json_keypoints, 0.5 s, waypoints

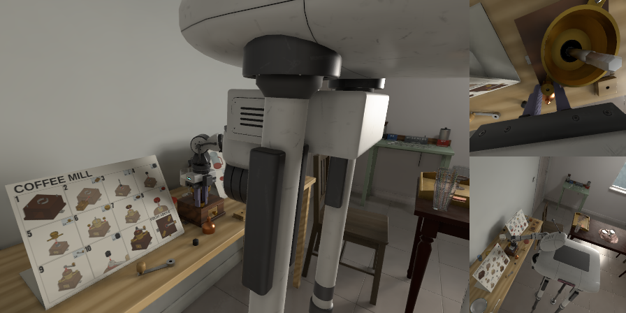R 605 -208 92, 0 1 -100, -6 -100 -1, 23. Base. Camera -17 412 490, 59 -77 -24, -79 -61 3
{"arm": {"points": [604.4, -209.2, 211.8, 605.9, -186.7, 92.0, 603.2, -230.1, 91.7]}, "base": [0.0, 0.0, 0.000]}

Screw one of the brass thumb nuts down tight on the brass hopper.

{"arm": {"points": [605.3, -209.7, 212.7, 617.8, -195.4, 92.9, 593.9, -221.4, 92.5]}, "base": [-0.1, 0.0, 0.000]}
